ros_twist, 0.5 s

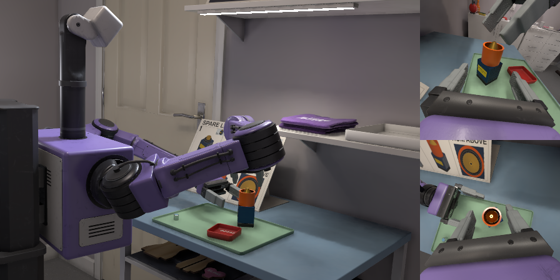R 570 -94 148, 50 31 -81, 53 -85 0, 68. L 565 -36 71, 7 -98 -21, -100 -7 0, 94. Base. Camera -434 -1113 499, 63 76 -16, 77 -63 5

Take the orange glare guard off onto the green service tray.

right_twist: {linear: {x: -0.001, y: -0.001, z: -0.070}, angular: {x: 0.01, y: 0.00, z: -0.01}}
right_gripper: {position: 0.068}
left_twist: {linear: {x: 0.006, y: -0.110, z: -0.036}, angular: {x: 0.00, y: 0.00, z: -0.01}}
left_gripper: {position: 0.094}
cmd_vel: {linear: {x: 0.000, y: 0.000}, angular: {z: 0.000}}
